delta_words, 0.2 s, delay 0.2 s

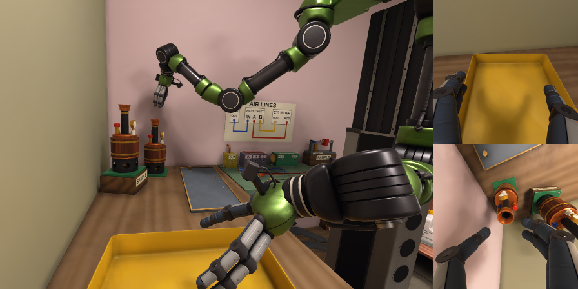R -277 6 1053, -23 97 3, -2 3 -100, 52, tips 0 -35 145, 12 34 146, -12 35 147. L 3 212 293, -81 58 -9, -9 3 100, 126, tips 0 75 145, 12 -74 147, -12 -74 147. Base. Camera 361, 1 18 98, 100 -6 0

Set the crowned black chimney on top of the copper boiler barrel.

R right 59 down 26 near 15 tipaway 3 tipleft 12 open 2t500499500i500501500m500501500 L right 0 B500500500
